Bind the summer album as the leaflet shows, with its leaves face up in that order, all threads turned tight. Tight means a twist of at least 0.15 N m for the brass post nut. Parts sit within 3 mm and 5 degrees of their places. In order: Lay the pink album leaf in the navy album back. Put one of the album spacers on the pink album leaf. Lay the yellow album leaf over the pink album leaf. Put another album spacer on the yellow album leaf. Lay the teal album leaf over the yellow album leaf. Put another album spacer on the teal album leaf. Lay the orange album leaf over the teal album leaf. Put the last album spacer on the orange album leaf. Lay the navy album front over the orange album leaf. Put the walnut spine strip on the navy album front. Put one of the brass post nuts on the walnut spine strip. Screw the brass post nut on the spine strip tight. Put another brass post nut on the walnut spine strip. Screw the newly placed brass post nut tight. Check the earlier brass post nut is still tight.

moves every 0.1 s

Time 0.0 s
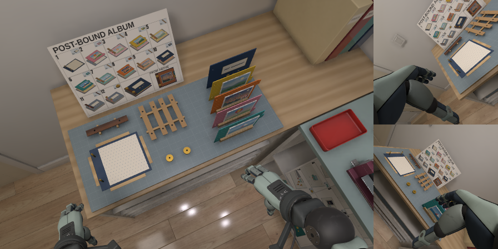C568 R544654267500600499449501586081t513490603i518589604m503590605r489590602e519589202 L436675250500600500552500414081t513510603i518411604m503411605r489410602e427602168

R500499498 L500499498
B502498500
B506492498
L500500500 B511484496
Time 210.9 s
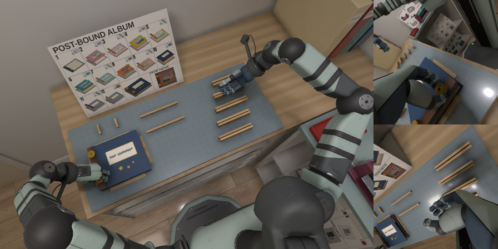C568 R532690360413528460519595525018t513524604i517554605m503554605r489555602e616653326 L425721286500600500401500485017t513475604i521444605m505446605r491464547e438630248

L501499499500554500500t501488497i498509498m499505498
L500499498499553500500t501490497
L500499498499551500500t502488497
L500499499500533500500t502486496i498511497m500507498
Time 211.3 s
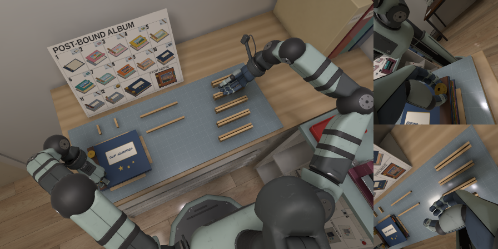C568 R532690360413528460519595525018t513524604i517554605m503554605r489555602e616653326 L426721286500600500421500562017t512475604i520444606m504445605r491464547e445636265

L500499499500511500500
Lt501488496i499510497m501505498
Lt501486496i499511497m500506498
Lt501488496i499509497m500505498
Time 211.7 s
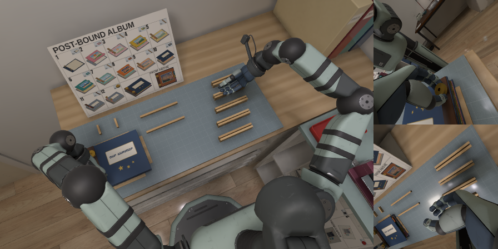C568 R532690360413528460519595525018t513524604i517554605m503554605r489555602e616653326 L426721286501600500428500569017t512475604i520444606m505446605r491464547e447637267

L499499498500496501500t501495499i499503499m500502499
L499499497500490501500t501500500i499499500m499500500
L499499497500473500500t501501500m500499500
L499499498500455500500t501501500i500499500
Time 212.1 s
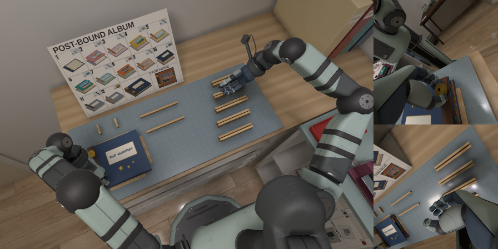C568 R532690360413528460519595525018t513524604i517554605m503554605r489555602e616653326 L426721286500600500416500554020t512476604i520443606m504444605r491464547e443636262

L500499497500447500500t501501500i500499500m500499500
L500499498500446500500t501502500i500497500m500499500
L501500499500446500500t501504500i500496500m500497499
L501500499500446501500t500503500
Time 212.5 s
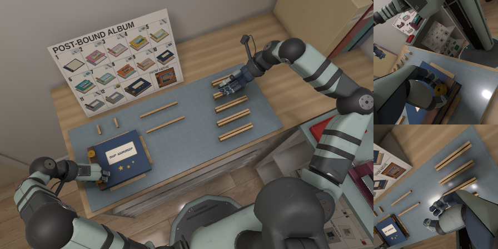C568 R531690360413528460519595525018t513524604i517554605m503554605r489555602e616653326 L425721285500600500403500475025t513479604i520440606m504442605r491464547e437630246

L501499499500446501500t500503500i500499500r500501502
L501499499500447500500m500499500r500501504
L501499499501447500500i500501500r500501504
L501500498500446501500m501500501r500501505e524480492
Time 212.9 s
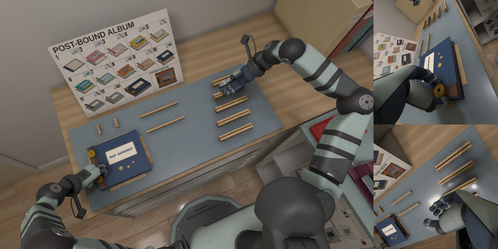C568 R532690360413528460519595525018t513524604i517554605m503554605r489555602e616653326 L426721285501600500453500411029t513481604i520439606m505440605r491465550e443620235

L501500498499446501500r500501504e535481514
L501499500500447501500r500501504e544485530
L501499501500449501500
L501500499500451501500
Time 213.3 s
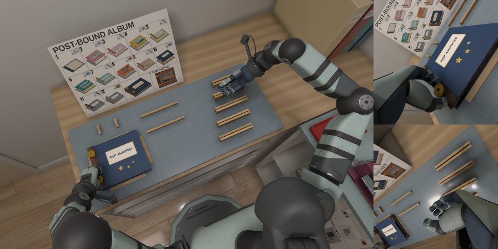C568 R532690360413528460519595525018t513524604i517554605m503554605r489555602e615653326 L426721285500600499532499405029t513481604i520439606m506440606r491466555e461613244

L500500499501454500500
L500500499501456500500e557507537
L500500499500456500500e550509528
L500499499500454501500e534507516
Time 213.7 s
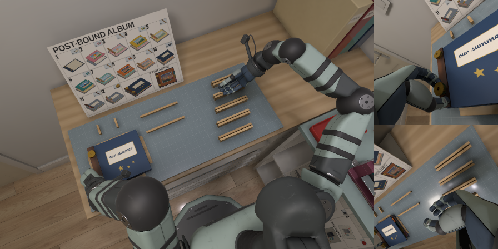C568 R532690360413528460519595525018t513524604i517554605m503554605r489555602e616653326 L426721285501600500585499447029t513481604i520439606m506440606r491466555e484615258

L500499499500452501500e515505509
L499499500500450501500e495504506
L499499500501449500500e480506508
L500500500501464500500e483506508
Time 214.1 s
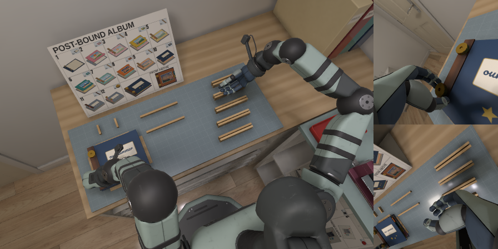C568 R532690360413528460519595525018t513524604i517554605m503554605r489555602e616653326 L426721285500600500600500509029t513481604i520439606m506440606r491466555e484617261

L500500499500485500500
hold
hold
L500499499500501500500t500499500i500502500m500502500
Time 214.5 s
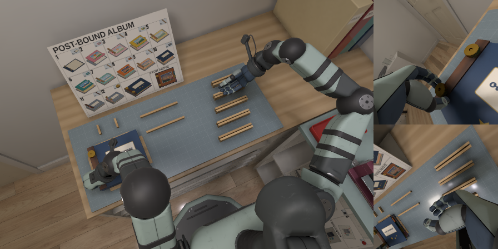C568 R532690360413528460519595525018t513524604i517554605m503554605r489555602e616653326 L426721285500600500595500532029t513481604i520439606m506440606r491466555e482617262

Lt500496500i500505500m500505500
L499500499500501500500t500495500i500506500m500506500
L499500499500502500500i500506500m500506500
L500500499500504500500t500496500i500501500
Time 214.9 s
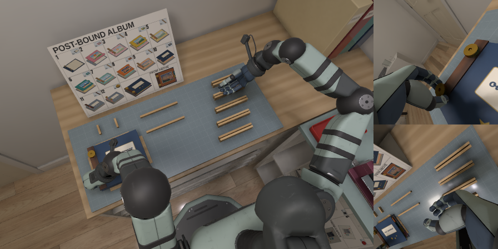C568 R532690360413528460519595525018t513524604i517554605m503554605r489555602e616653326 L426721285500600500595500530021t513478605i520444606m506445606r491466555e482617262

L500500499501509500500t500495499i500504499m500503499
L500500498500527499500t501488497i499507498m499505497r500500498
L500501499500545499500
L500500499501549499500i499507498r500500497
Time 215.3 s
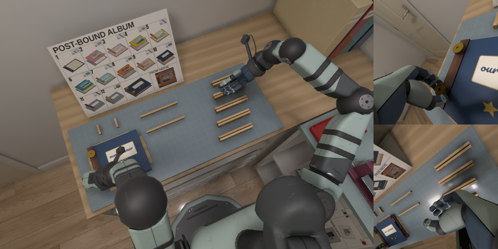C568 R532690360413528460519595525018t513524604i517554605m503554605r489555602e616653326 L426721285500600500600500491018t513476604i520444606m505447605r491466554e480614256

L500500499501547500500t501488496i499509497m500506498
L500500499500545500500t501487496i499511497m500507498r500500498e454494458
L500500499500544500500t501485496r500500498e460499463
L500500499500545500500t501490497i499509497m500505498r500500498e470504475
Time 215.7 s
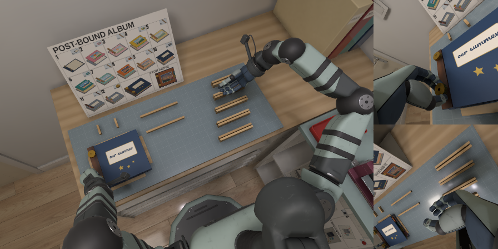C568 R531690360413528460519595525018t513524604i517554605m503554605r489555602e616653326 L426721285500600500576500436017t513475604i520445606m505447605r491466552e462611239

L501500500500547500500t501489497i499509498r500500498e476507488
L501500500500549499500t501486496i498511497m500506498r500499498e479511504
L501499499500552499500t502484495m500507498r500499498e476514509
L501499499501554500500r500499498
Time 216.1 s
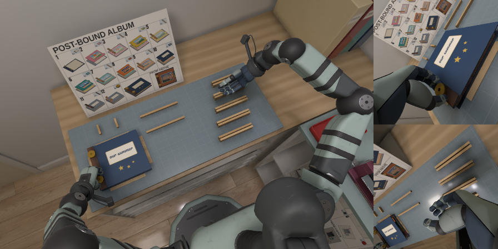C568 R532690360413528460519595525018t513524604i517554605m503554605r489555602e616653326 L425721285501600499504499400017t512476604i520445606m505447605r491465549e453615237

L501499499501555500500
L500499499501554500500r500499499
L500499499500554500500
L501499499500554500500t501486496i499510497m500506498r500499499
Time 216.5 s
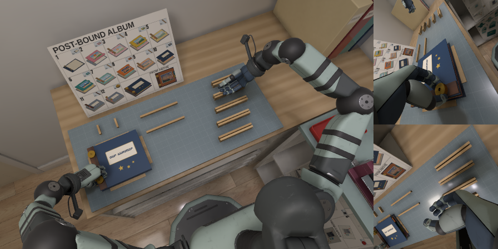C568 R532690360413528460519595525018t513524604i517554605m503554605r489555602e616653326 L425721286500600500429500430017t513475604i520445606m505447605r491464548e441624241

L501499499500554500500t501487496
L500499499500554500500m500505497
L500499499500554500500t500488496
L500499498500554500500t500489497m501505498
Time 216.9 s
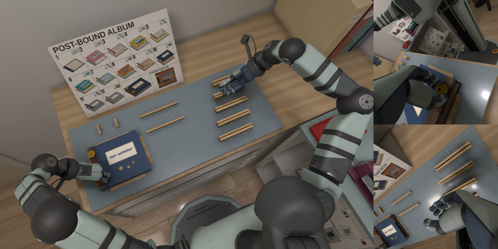C568 R532690360413528460519595525018t513524604i517554605m503554605r489555602e616653326 L426721286500600501400500505017t513475604i520444606m505447605r491464547e438633253

L500499498500554501500t501488497m500506498
L500499499499551501500t502486496i498512496m500508497
L500499499499532500500
L499499499500511500500t502487496i498511497
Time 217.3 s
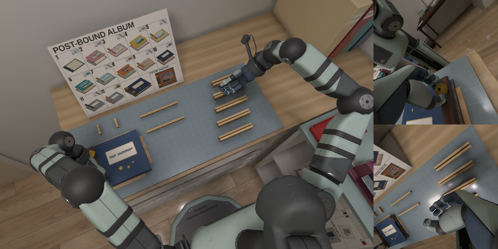C568 R532690360413528460519595525018t513524604i517554605m503554605r489555602e616653326 L426721286501600500427501568017t512475604i520445606m505447605r491464547e447638267

Lt502487496m500506497
Lt502488496
Lt502490497i499508497m500505498
L499499498500496501500t501496499i500503499m500502499
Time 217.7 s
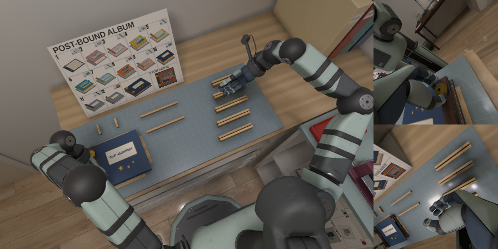C568 R532690360413528460519595525018t513524604i517554605m503554605r489555602e616653326 L426721286501600500428500570017t512475604i520444606m505446605r491464547e447638268

L499499498500490501500t500501500i500499500m500500501
L499499498500472501500m500499500
L499499498500454501500i500499500
L500499498500446500500t501501500m500500499
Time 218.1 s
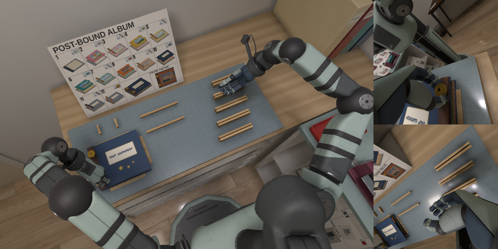C568 R532690360413528460519595525018t513524604i517554605m503554605r489555602e616653326 L425721286500600500407500537022t511477604i520443606m505443606r491464547e441636259

L500499498500445500500t501502500i500498500m500499499
L500500499500446500500t500505500i500495500m500496499r500501502e495482465
L501500499500446500500t500504500i500496499r500502505
L501499498500446500500i500499499r500502506
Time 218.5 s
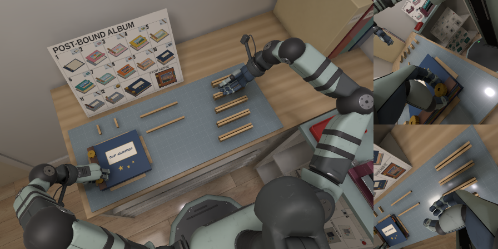C568 R532690360413528460519595525018t513524604i517554605m503554605r489555602e616653326 L425721285500600500411500455029t512480604i520439606m505440605r491465549e438628244

L501499498500447501500m500499500r500501505
L501499499500447501500t501501500i500501500r500500504
L501499500500446501500m500501500
L501499499500446501500e532482507
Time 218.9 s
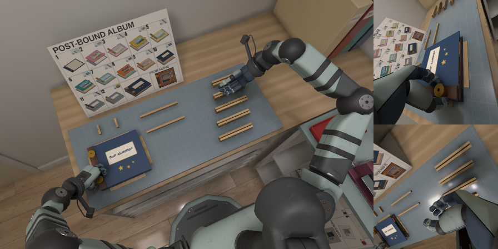C568 R532690360413528460519595525018t513524604i517554605m503554605r489555602e616653326 L425721285501600499473500404030t513482604i520439605m505439605r491466555e446618235

L501500499500447501500e545485531
L501500500500449501500e551491540
L501499500500451501500
L501499499501454500500
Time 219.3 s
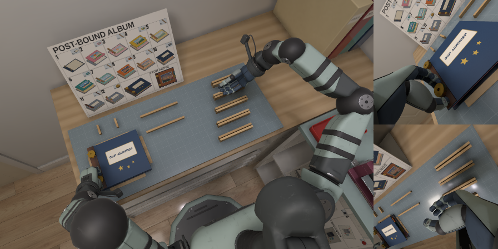C568 R532690360413528460519595525018t513524604i517554605m503554605r489555602e615653326 L426721285500600499549499413030t513482604i520439605m505440605r491466555e468613250

L501500498501456500500e554507533
L500500499500456500500e545507522
L500500500500454501500e531506513
L499499500500453501500e515505508
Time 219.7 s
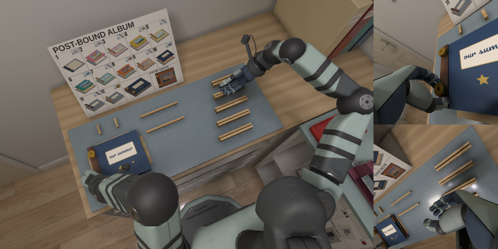C568 R532690360413528460519595525018t513524604i517554605m503554605r489555602e616653326 L426721285500600500593500463030t513482604i520439605m505440605r491466555e487616260

L499499499500450501500e496504507
L499499499500448500500e482506509
L500499500501464500500e483506508
L500500500501486500500
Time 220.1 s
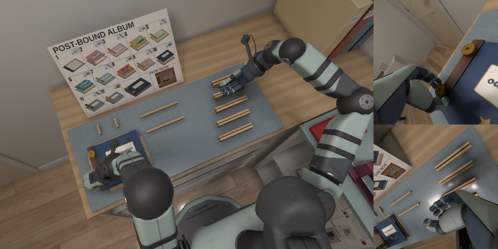C568 R532690360413528460519595525018t513524604i517554605m503554605r489555602e616653326 L426721285500600500596500529030t513482604i520439605m505440605r491466555e483617262

L500500498500497500500
hold
hold
L499500500500501500500t500496500i500504500m500504500
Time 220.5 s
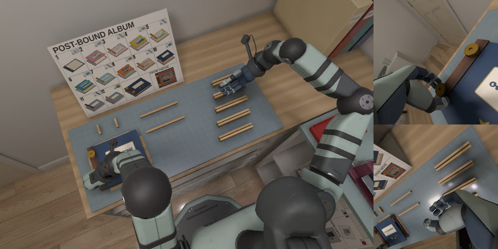C568 R532690360413528460519595525018t513524604i517554605m503554605r489555602e616653326 L426721285500600500595500532030t513482604i520439605m505440605r491466555e483617263

hold
L500500499500501500500i500505500m500505500
Lt500497500i500505500m500505500
L500500498500503500500t500497500i500501500
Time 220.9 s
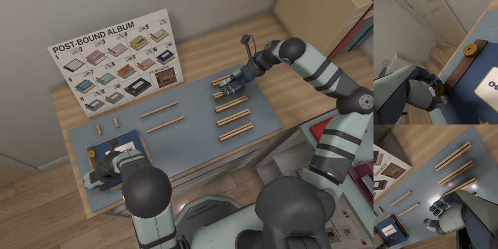C568 R532690360413528460519595525018t513524604i517554605m503554605r489555602e616653326 L426721285500600500595500530022t513478604i520444605m505444605r491466555e483618263

L500500498500507500500t500501500m501500500
L500500498500523499500t500495499i499503499m500502499
L499500499500542499500t501489497i499507498m500505497r500500498
L500500498501549499500t501488497m500506497
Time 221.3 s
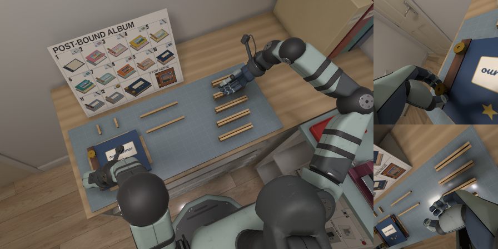C568 R532690360413528460519595525018t513524604i517554605m503554605r489555602e616653326 L426721285500600499600500504020t513477604i520444605m505445605r491466555e481614258

L500500498501548500500m500505498r500500498
L499500499500546500500t500489497i499508498m500505498r500500498
L500500499500544499500t500491497i499507498r500500498e458498460
L500500499500544499500t500492498m500504499r500500498e469503472
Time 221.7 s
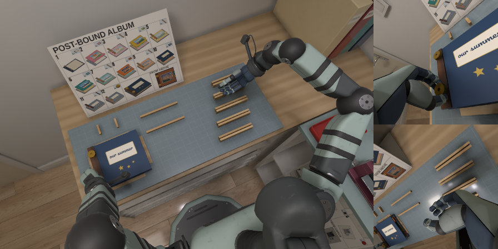C568 R532690360413528460519595525018t513524604i517554605m503554605r489555602e616653326 L426721285501600500573499431018t513475604i520444605m505446604r491466552e463611240

L501499500500546500500t500491498r500500498e475506486
L501499500501549500500t501489497i499508498m500505498r500500498e478510501
L500499500501551500500t501488496r500499498e477514509
L500499500501553500500t501491498i499506499m500504499r500499498
